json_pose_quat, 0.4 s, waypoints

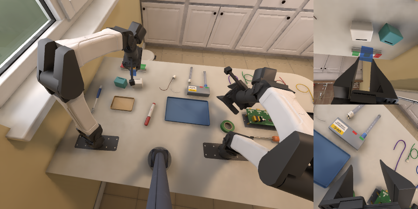R 324 -299 103, 49 7 -87, 66 -68 32, 75. L 427 171 120, 52 12 -85, -1 99 13, 34. Camera -92 5 630, 52 4 -85, 7 -100 0
{"right": {"position": [0.324, -0.299, 0.103], "rotation": [0.070, 0.883, 0.391, 0.249], "gripper": 0.075}, "left": {"position": [0.427, 0.171, 0.120], "rotation": [0.269, 0.012, 0.961, 0.065], "gripper": 0.034}}

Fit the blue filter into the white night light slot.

{"left": {"position": [0.429, 0.162, 0.110], "rotation": [0.271, 0.002, 0.960, 0.073], "gripper": 0.031}}
